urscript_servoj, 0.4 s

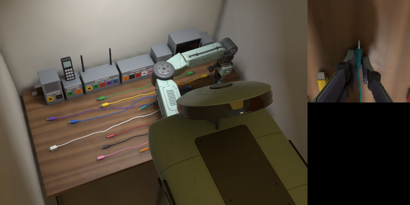R joints -1 94 90 85 -94 -88 3, 659 -392 819, 0 -3 -100, -100 -4 0, 10. Torso joints 617. Base. Camera -288 392 2123, 56 -25 -79, -34 -94 6
servoj([-0.0173, 1.6456, 1.5789, 1.4852, -1.6462, -1.5356, 0.0609])
rq_move(233)
set_torso([0.617])
set_base([0.000, 0.000, 0.0000])

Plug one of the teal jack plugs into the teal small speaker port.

servoj([-0.0111, 1.6785, 1.5392, 1.4599, -1.6727, -1.5806, 0.0230])
rq_move(255)
